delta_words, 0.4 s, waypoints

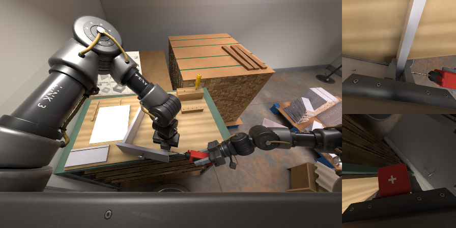R 128 574 170, -81 57 -12, -18 -45 -88, 42. L -20 559 224, 0 100 0, 98 0 -20, 15. Base. Head 0 52. Camera 1514, 0 79 61, 100 0 0

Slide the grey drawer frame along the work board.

R right 6 near 1 tipleft 1 close 10 L right 1 ccw 1 close 15 B500500500
